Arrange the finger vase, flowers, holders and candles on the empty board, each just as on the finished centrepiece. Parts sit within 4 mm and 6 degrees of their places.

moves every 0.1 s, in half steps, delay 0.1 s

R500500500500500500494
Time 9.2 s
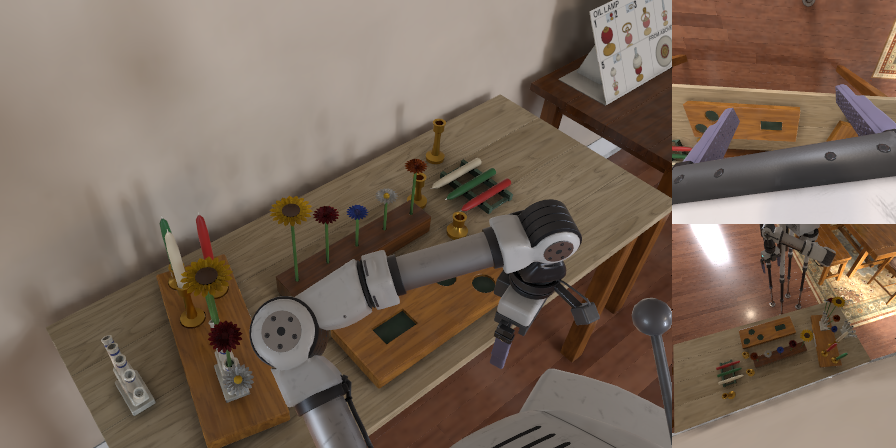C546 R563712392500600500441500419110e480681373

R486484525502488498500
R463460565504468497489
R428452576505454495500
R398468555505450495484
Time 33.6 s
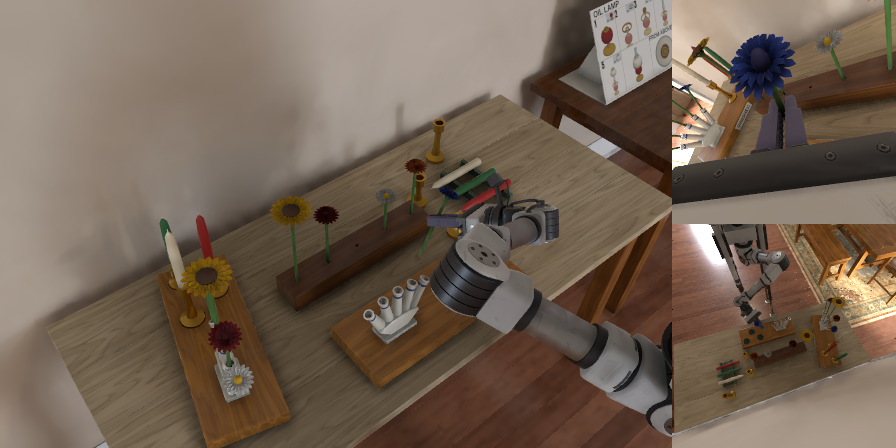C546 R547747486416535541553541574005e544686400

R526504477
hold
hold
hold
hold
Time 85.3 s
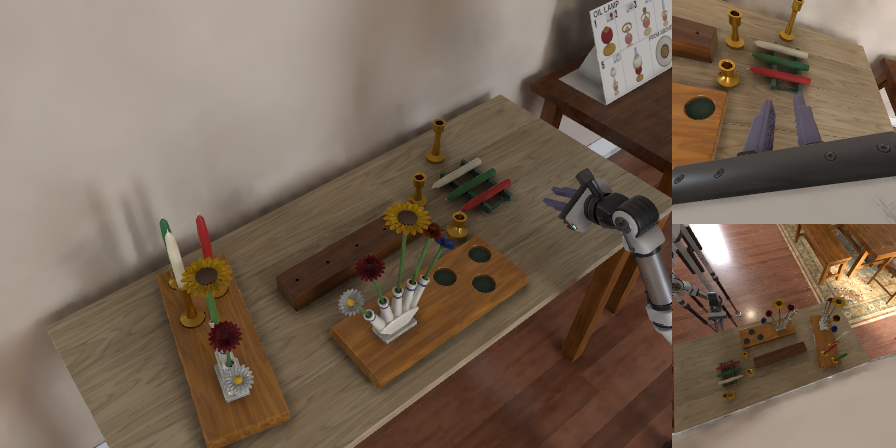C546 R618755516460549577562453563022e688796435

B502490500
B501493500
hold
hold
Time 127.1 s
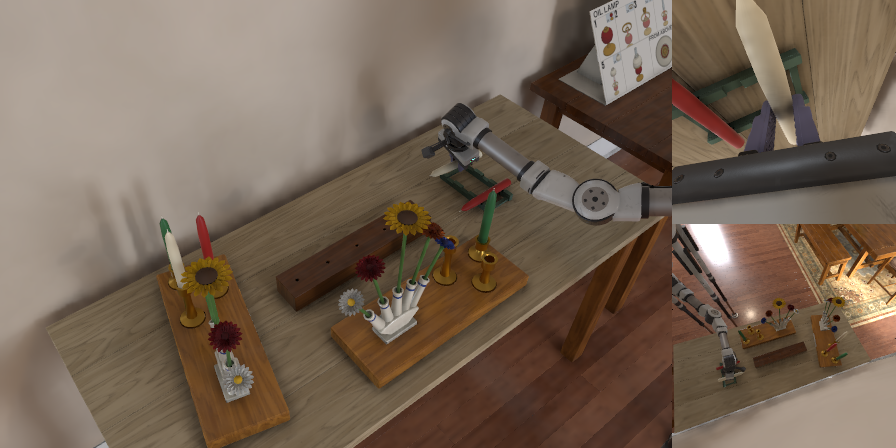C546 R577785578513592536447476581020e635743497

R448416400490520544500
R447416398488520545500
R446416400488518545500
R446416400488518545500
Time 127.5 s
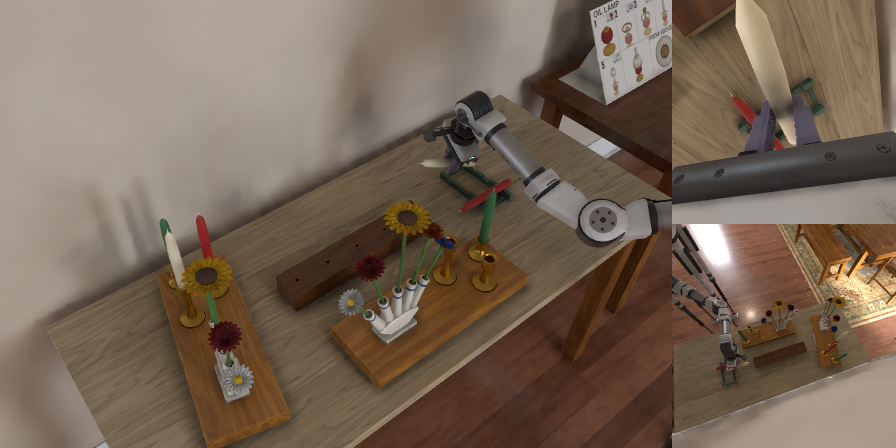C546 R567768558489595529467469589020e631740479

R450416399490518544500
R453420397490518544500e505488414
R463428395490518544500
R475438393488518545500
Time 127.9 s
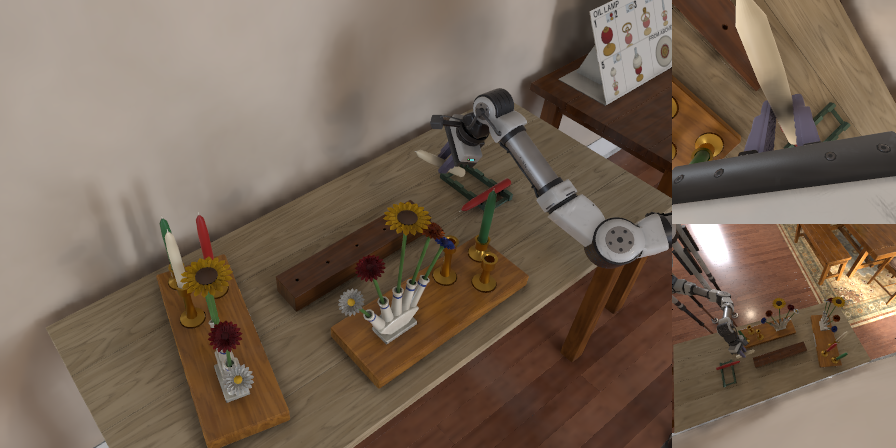C546 R557752537463589525489469594020e631736461

R488448388488518545500
R500460386490518544500
R514472382490518544500
R525482380490518544500
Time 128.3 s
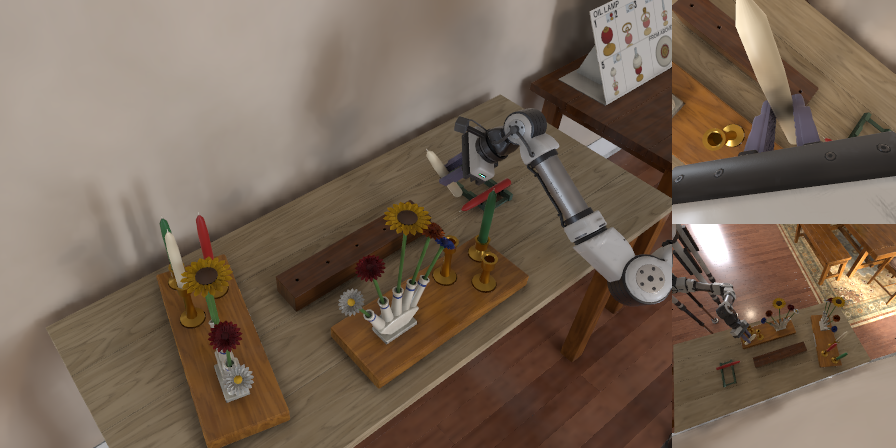C546 R555742515440576525510477597020e637739439

R535490378488520545500
R543496377488520545500
R547498376490518544500
R548498380492518544500
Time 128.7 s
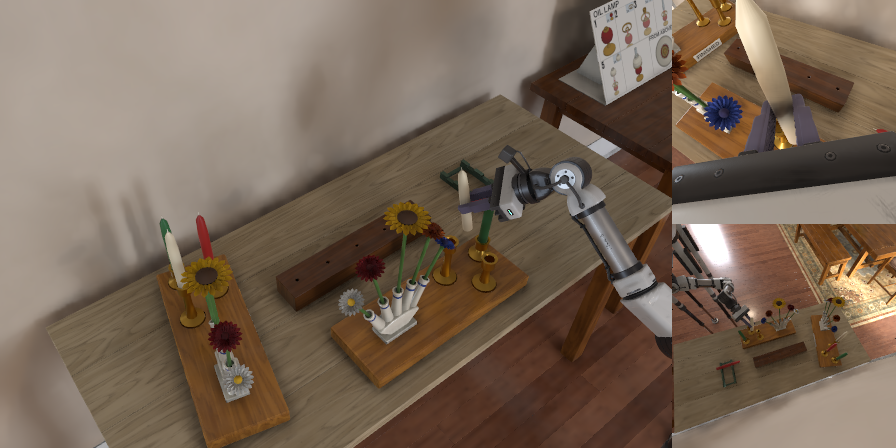C546 R563740490422556529529491595020e656751417

R534496415493512532500e600564468
Re543532492
R501502496
R498502500
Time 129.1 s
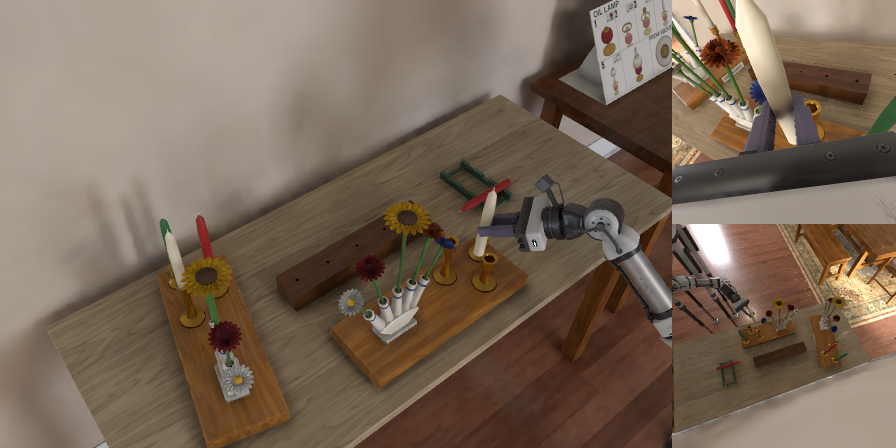C546 R569739476415542533537500593020e677764408

hold
R493502507
R475510529
R460516548
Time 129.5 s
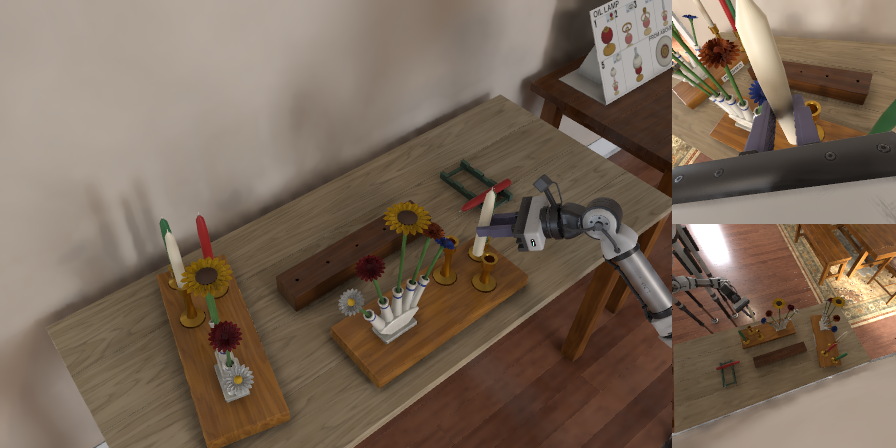C546 R568740477416542533536500593020e676764408

R455518557500502498500
R458516552
R465512543
R475512531
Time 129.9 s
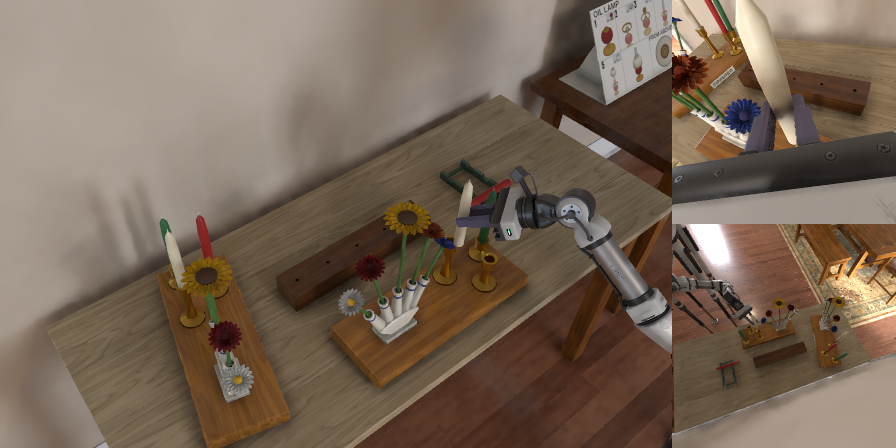C546 R559743487416543534537500593020e667763414

R486514515
R495518505
R500522500
R500526500
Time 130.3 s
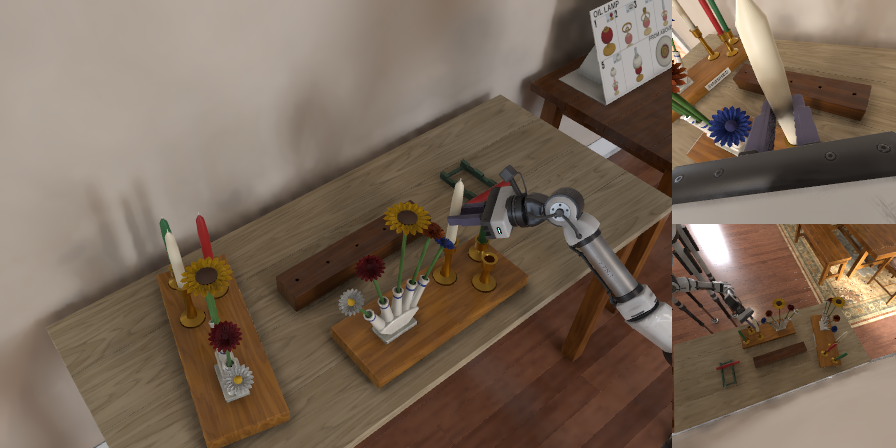C546 R556746490416543534537500593020e664764418

R500530500
R500526500
R500516500
hold
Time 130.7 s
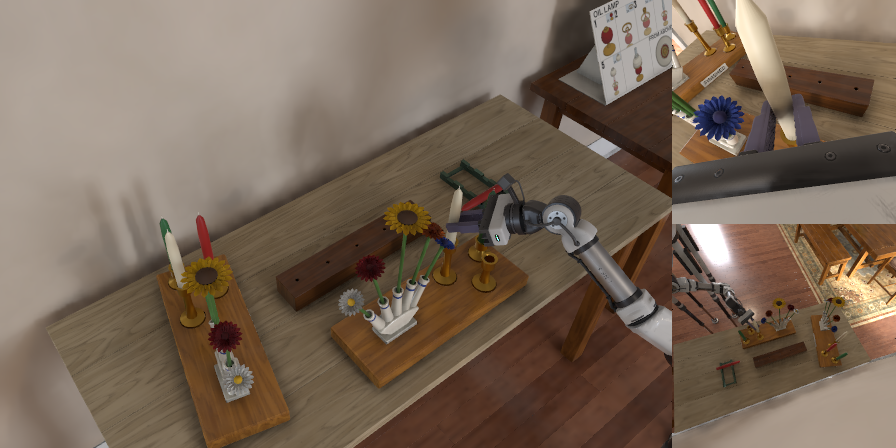C546 R556752491416543534537500593020e667767419

hold
hold
R500500500
hold
hold
hold
R500500500500500500520
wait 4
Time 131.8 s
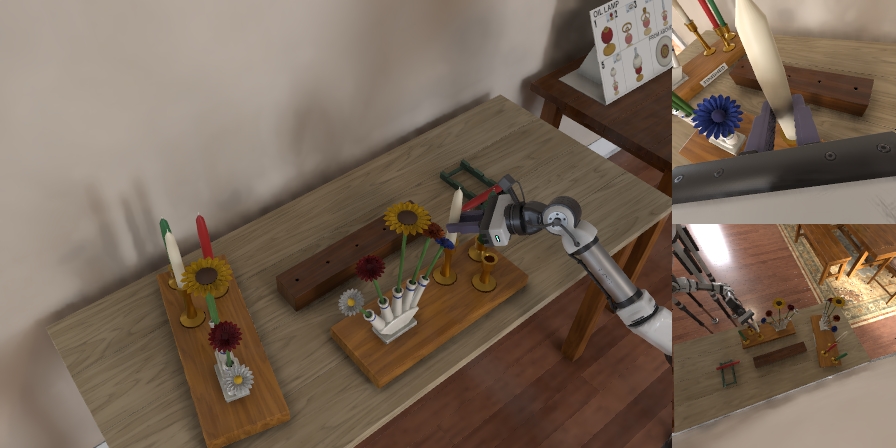C546 R556752491416543534537500593026e667768419

hold
hold
hold
hold
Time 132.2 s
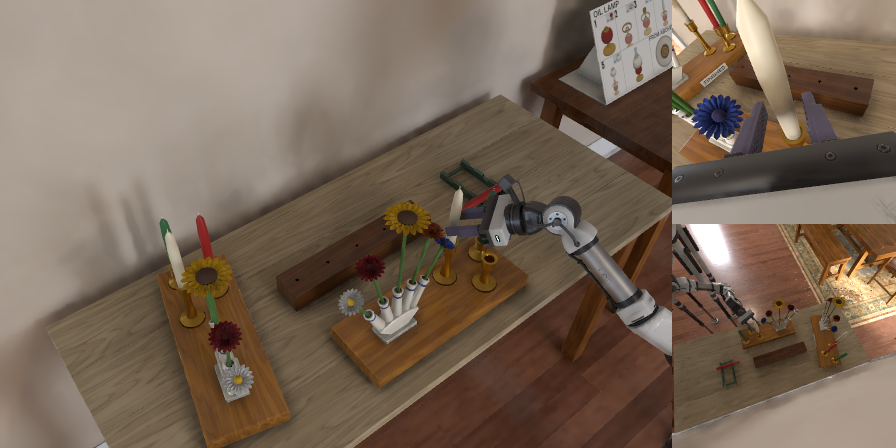C546 R556752491416543534537500593040e667768419

R523482490
R547462479500498500500
R566450472499496496500
R574452471500494490500
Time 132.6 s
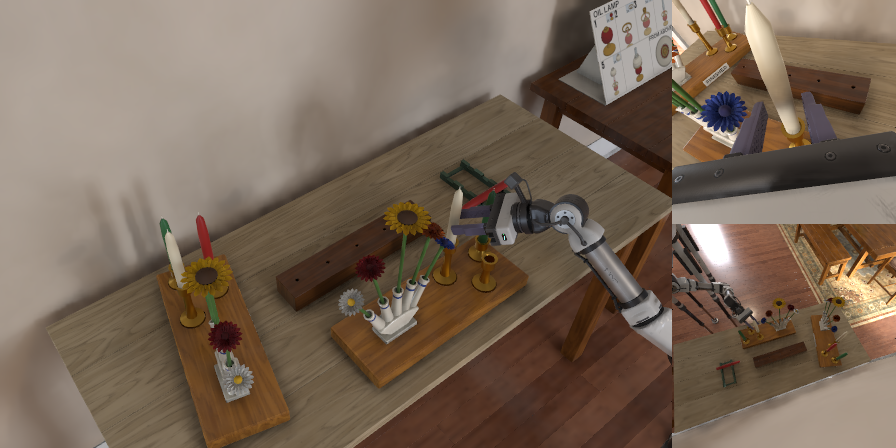C546 R561748489416543533537500593040e669767417

R585456467502486475500
R597458464502480465500e490442465
R598462468501476459500
R592472478501476457500
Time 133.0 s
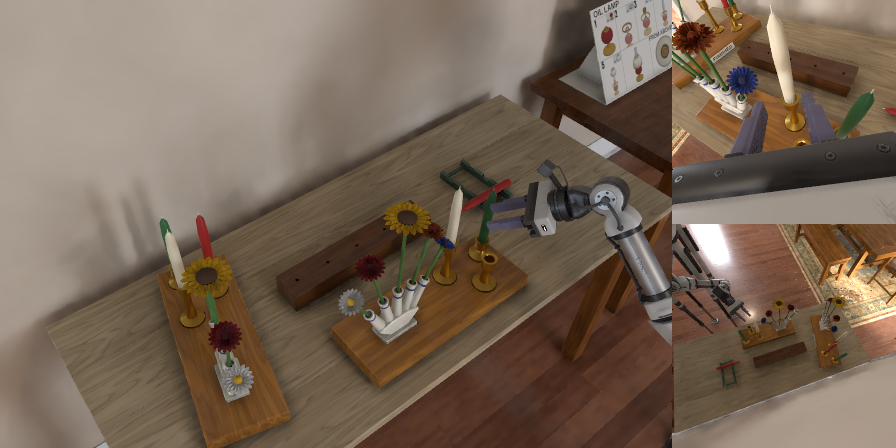C546 R578739482420554527528494596040e670761411

R575488501500476455500e454426494
R558504520500476455500e451410497
R535524547500476455500e441400510
R516542568501476457497e435402526
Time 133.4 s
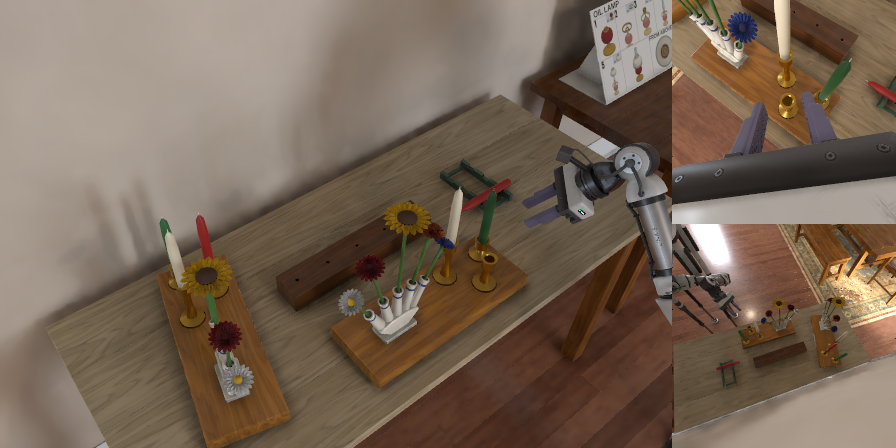C546 R593736481436575515509488599040e663746408

R503558587501476457500e430404541
R496564594501476457500e429406557
R493564597501476459500e431416571
R493564599503476459500e434446587
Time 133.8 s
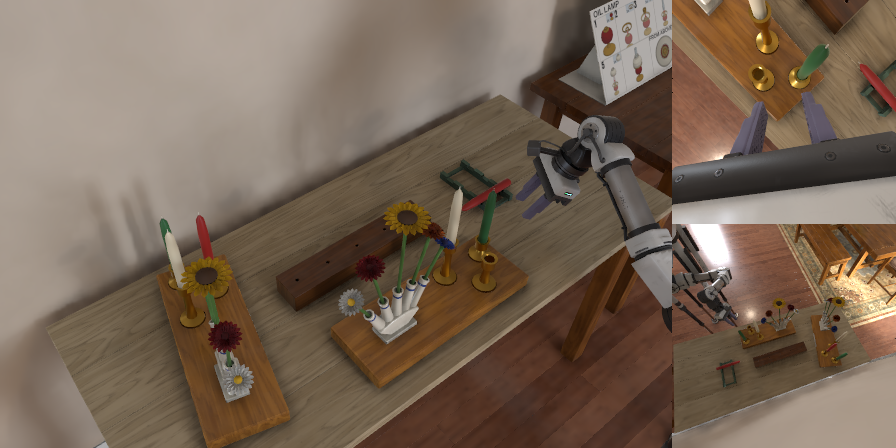C546 R595746497460591505488489599040e649727416

R493564601503476459500e439466594
R493564601503476459500e445490601
R493564599503476459500
R493562601503476459500
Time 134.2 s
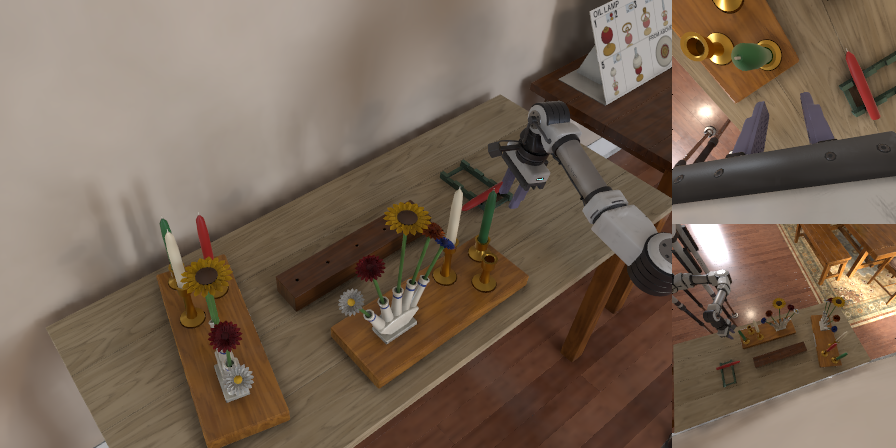C546 R593759517487599501469494595037e636718434

R492562601501478459500
R493560601501478459500
R492560601501476461500
R491558599503476461500
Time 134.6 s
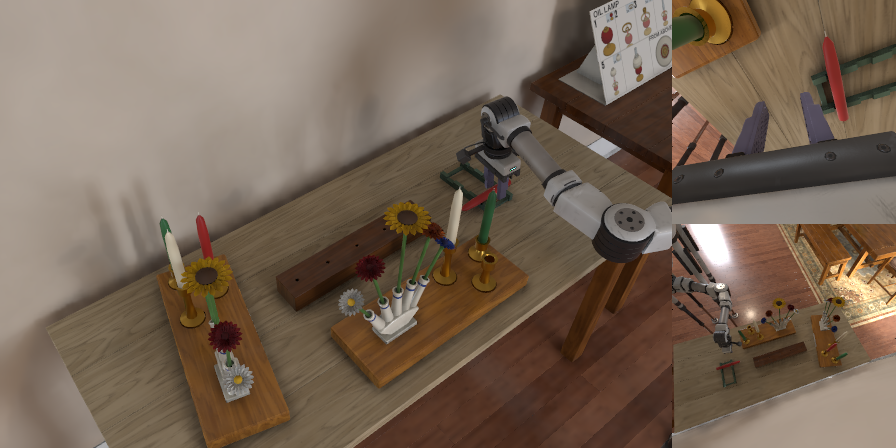C546 R592772537516599502453505588037e629724459

R492552591502478465500
R492548581502480467500
R493536566502484475500
R496522537
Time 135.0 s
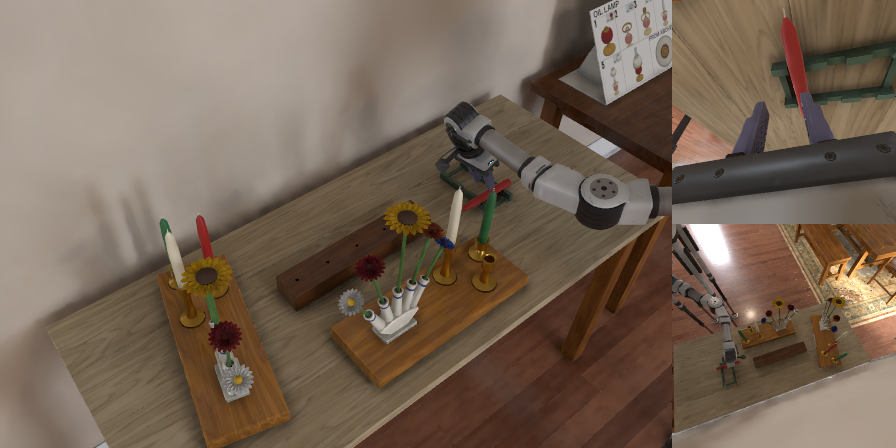C546 R590783556540591507443518580037e629729486

R498506511502498498500
hold
R498500498500500500500
hold
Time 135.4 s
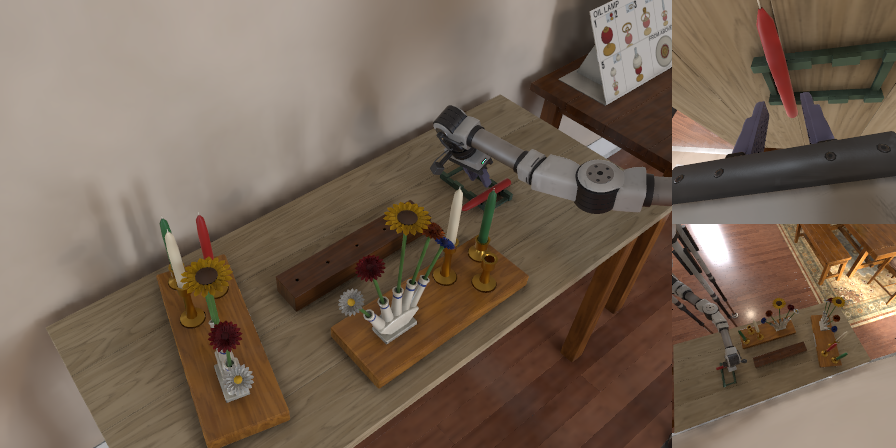C546 R590785560545589510441521578037e631729495

hold
R512522500
R525546504
R532560507
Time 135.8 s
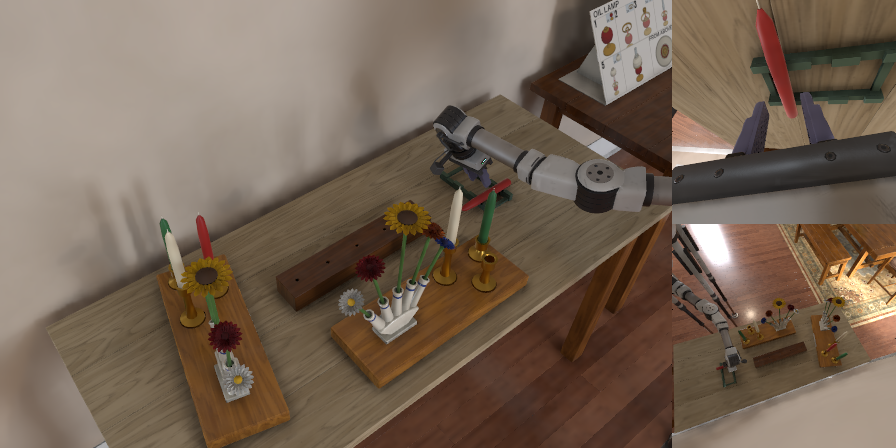C546 R591786560545589510441521578037e631730494

R530556509
R523546506500498500500
R519536503
R511520502
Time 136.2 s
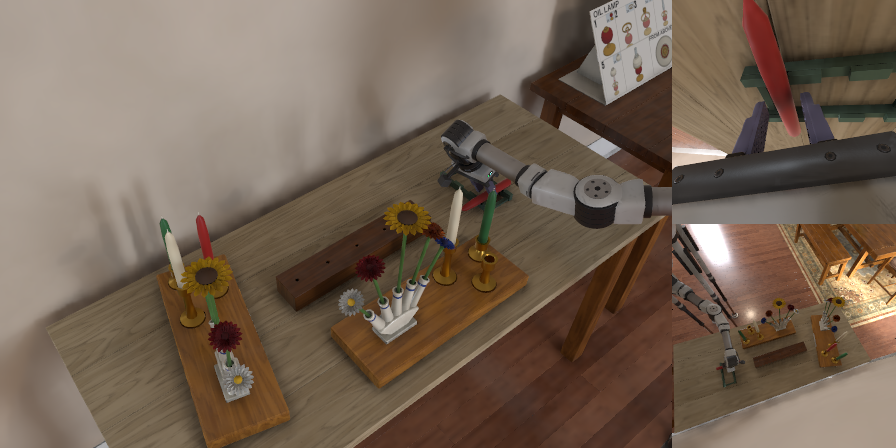C546 R597798562545589510441522578037e632737491

hold
hold
R500500500500500500463
hold
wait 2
